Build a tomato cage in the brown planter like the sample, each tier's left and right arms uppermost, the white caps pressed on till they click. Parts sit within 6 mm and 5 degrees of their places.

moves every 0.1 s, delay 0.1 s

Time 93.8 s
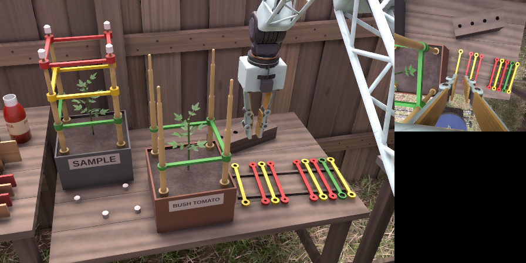C536 R552686510499600499598501519021e564529418

R546525513
R546525512501501499500
R546524512501501499500
R546524512501502499500
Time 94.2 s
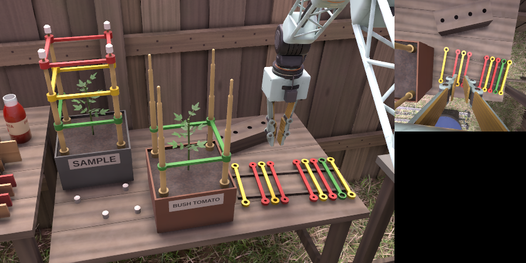C536 R572696515499600499598501517021e576538423

R545524512
R546526512501501499500
R545526512501501499500
R545526512502502499500
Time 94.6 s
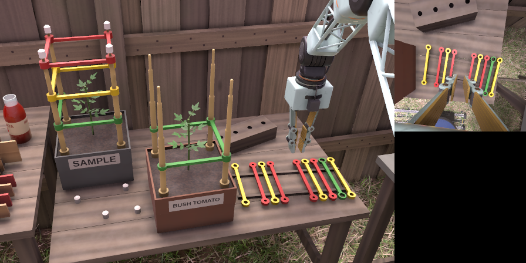C536 R594708519499600499599501515021e591551429

R545525512
R545524512501501499500
R545525512501501499500
R543526511501502499500
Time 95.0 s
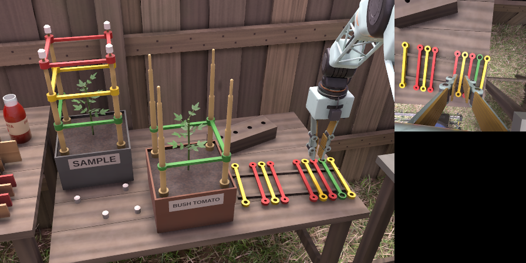C536 R612717523499600499599501514021e601560431

R533528509
R522530506
R510525503502500499500
R503517502
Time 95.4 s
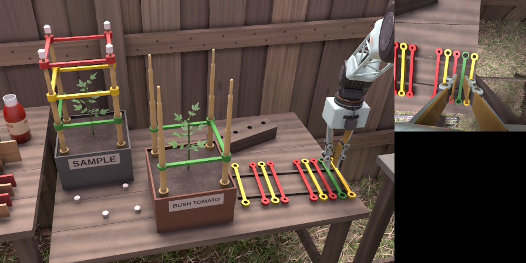C536 R626729526499600498599501512021e610574434

R500508501
hold
hold
hold
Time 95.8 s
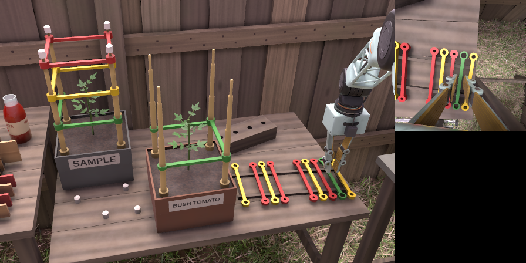C536 R627734526500600500599500512021e610577435

R500510499
R500518499
R500521499500501500500
R500515499
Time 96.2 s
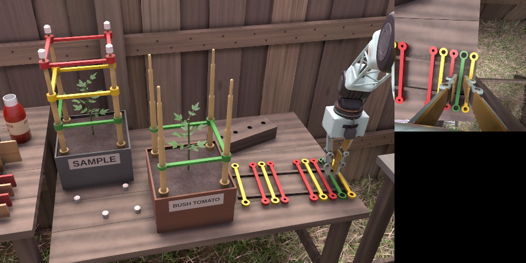C536 R627738526500600500599500512021e610580435

R500507500
hold
hold
hold
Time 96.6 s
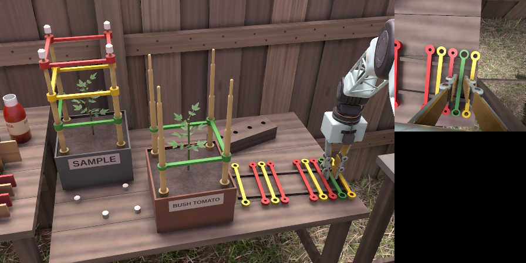C536 R627742526500600500599500511021e611583436

R500501500500500500479
hold
hold
hold
hold
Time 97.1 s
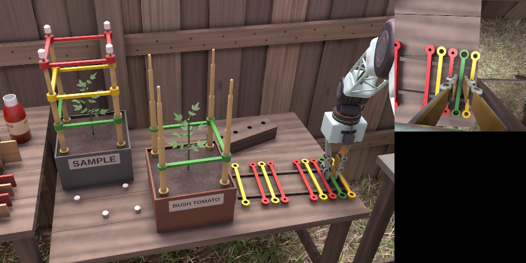C536 R627742526500600500599500511012e611583436

hold
R500497500
R500487500
R498474500
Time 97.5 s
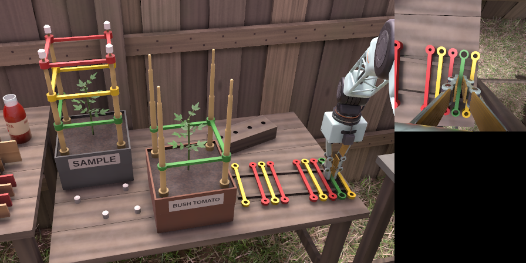C536 R627742526500600500599500511010e611583436

R490462499
R480458496499499500500
R471456495
R465456494
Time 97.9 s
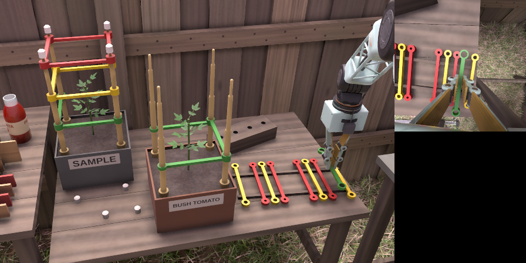C536 R623728526500600501599500512010e608570433

R463457494
R463457494498499500500
R464457494
R464457494498499501500
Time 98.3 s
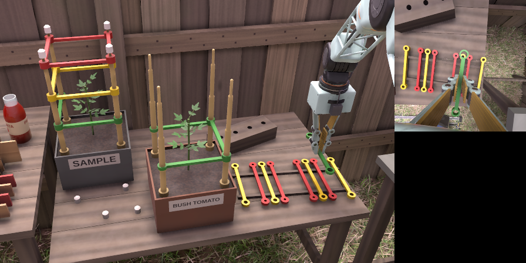C536 R608709524501600502599499512010e597553429

R465456494
R465457494499499501500
R465457494
R464456494
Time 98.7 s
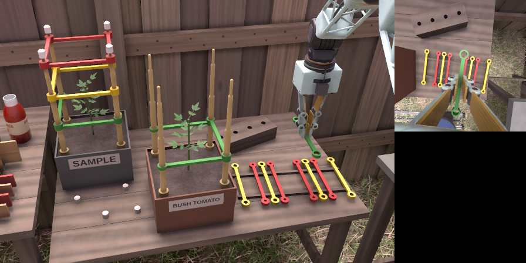C536 R593690522501600501599499513010e588539424

R464456494
R464457494
R464457494498499501500
R464457494
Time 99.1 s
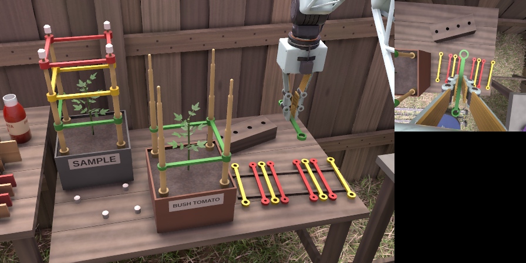C536 R578672520501600501599499514010e579527417

R464457494499499500500
R464457494
R465457494
R465457494499499501500
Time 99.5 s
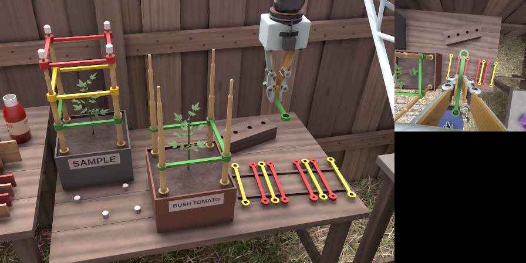C536 R562653518501600501599499515010e570518411

R465457494
R464457494
R464458494
R464458493
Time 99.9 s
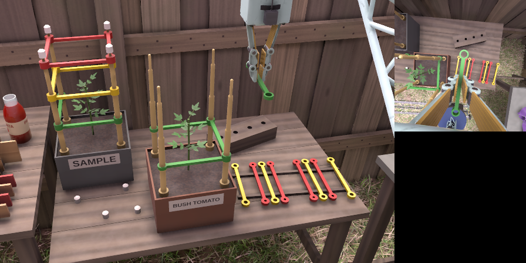C536 R547635516500600501599499516010e563511405

R463460493
R460462493499499501500
R456467491
R453474489499499500500
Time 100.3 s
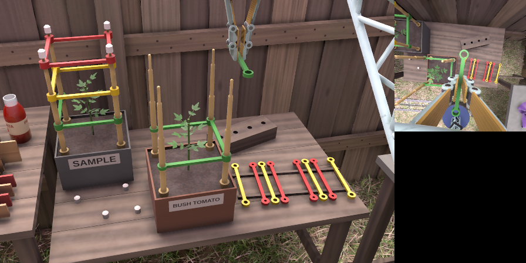C536 R531617514500600501599500516010e555507400

R450483488500498500500
R447491487
R446499485499498501500
R446503485
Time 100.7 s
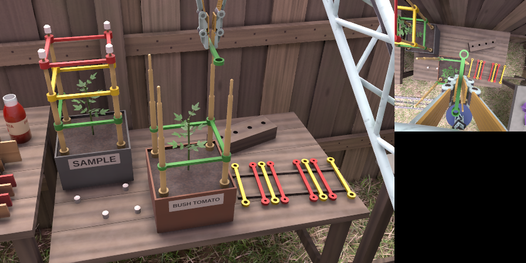C536 R510608510501600501598499518010e544507398

R446504485500499501500
R447504484500499501500
R452504486500498501500
R460504489
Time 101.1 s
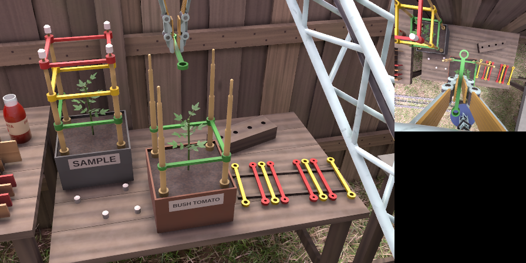C536 R486610504501600500598499520010e531511396

R472504492
R483504495
R492503498
hold
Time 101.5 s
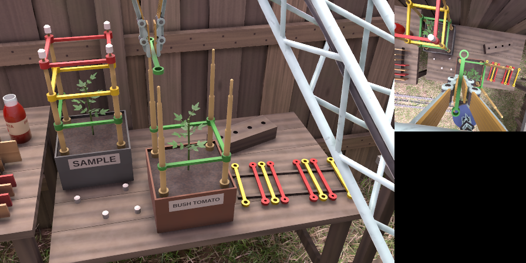C536 R473611501501600500598499522010e524514395

hold
hold
R502502493
R503503487500499500500
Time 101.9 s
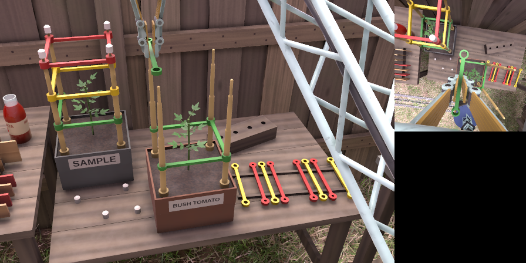C536 R472612501500600500598500522010e524514395

R504503484
R504505486
R503512491
R501518497
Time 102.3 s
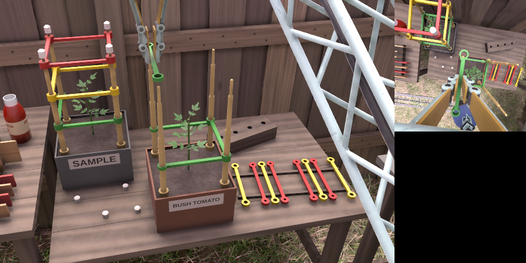C536 R474614495500600501597500522010e525508391

R500529499
R500538500
R500545500
R500548500
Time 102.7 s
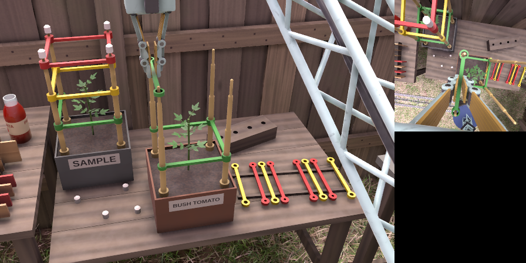C536 R474625494500600500597500522010e525510392

R500550500
R500550500
R500550500
R500550500
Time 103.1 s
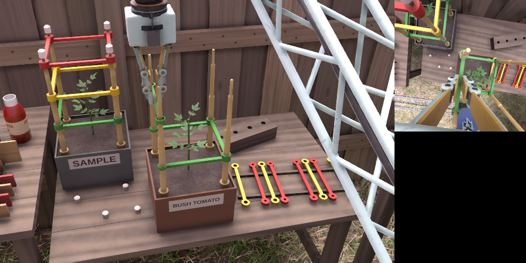C536 R474647494500600499597500522010e522517397

R500549500
R500549500
R500545500
R500537500
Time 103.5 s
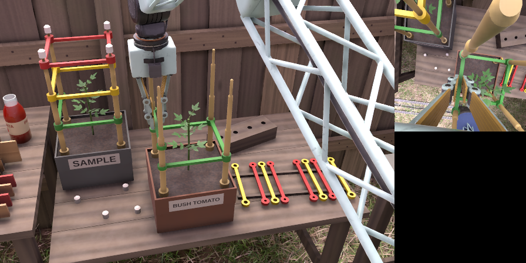C536 R474668494500600499597500522010e520526402

R500527500
R500518500
R500508500
hold
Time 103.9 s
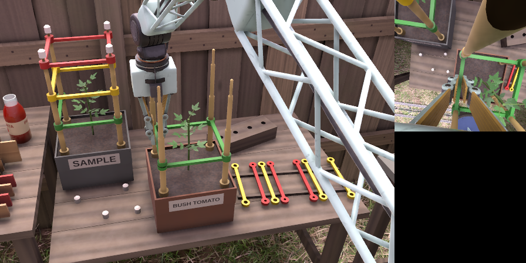C536 R474681494500600500597500522010e518532405

hold
R500501500
hold
hold
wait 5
